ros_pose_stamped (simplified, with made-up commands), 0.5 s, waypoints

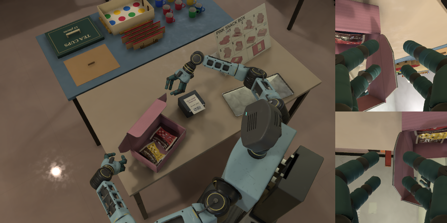R 589 -209 960, 23 70 -67, -96 29 -3, 28, tips 18 -22 131, 19 22 131, -19 23 131, -19 -22 131. L 571 256 941, 31 -61 -72, 93 36 10, 28, tips 18 22 131, 19 -22 131, -19 -22 131, -19 22 131. Base. Camera 43 522 2224, 33 -41 -85, -81 -59 -2
right_pose: {position: {x: 0.5890, y: -0.2091, z: 0.9601}, orientation: {x: -0.548, y: 0.731, z: 0.231, w: 0.334}}
right_gripper: {position: 0.0277}
right_thumb: {thumb_x: 0.0184, thumb_y: -0.0219, thumb_z: 0.1312}
right_index: {index_x: 0.0186, index_y: 0.0219, index_z: 0.1309}
right_middle: {middle_x: -0.0186, middle_y: 0.0226, middle_z: 0.1306}
right_ring: {ring_x: -0.0186, ring_y: -0.0225, ring_z: 0.1311}
left_pose: {position: {x: 0.5706, y: 0.2561, z: 0.9411}, orientation: {x: 0.540, y: 0.755, z: -0.171, w: 0.330}}
left_gripper: {position: 0.0283}
left_thumb: {thumb_x: 0.0182, thumb_y: 0.0221, thumb_z: 0.1307}
left_index: {index_x: 0.0186, index_y: -0.0224, index_z: 0.1314}
left_middle: {middle_x: -0.0186, middle_y: -0.0219, middle_z: 0.1312}
left_ring: {ring_x: -0.0186, ring_y: 0.0216, ring_z: 0.1312}
base: {forward: 0.0000, left: 0.0000, turn_left: 0.000}

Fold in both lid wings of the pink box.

right_pose: {position: {x: 0.5924, y: -0.2107, z: 0.9471}, orientation: {x: -0.603, y: 0.691, z: 0.177, w: 0.357}}
right_gripper: {position: 0.0281}
right_thumb: {thumb_x: 0.0184, thumb_y: -0.0225, thumb_z: 0.1313}
right_index: {index_x: 0.0186, index_y: 0.0228, index_z: 0.1308}
right_middle: {middle_x: -0.0186, middle_y: 0.0227, middle_z: 0.1307}
right_ring: {ring_x: -0.0186, ring_y: -0.0232, ring_z: 0.1310}
left_pose: {position: {x: 0.5915, y: 0.2571, z: 0.9476}, orientation: {x: 0.603, y: 0.691, z: -0.179, w: 0.357}}
left_gripper: {position: 0.0284}
left_thumb: {thumb_x: 0.0181, thumb_y: 0.0215, thumb_z: 0.1306}
left_index: {index_x: 0.0186, index_y: -0.0223, index_z: 0.1314}
left_middle: {middle_x: -0.0186, middle_y: -0.0218, middle_z: 0.1313}
left_ring: {ring_x: -0.0186, ring_y: 0.0222, ring_z: 0.1303}
base: {forward: 0.0000, left: -0.0002, turn_left: 0.000}
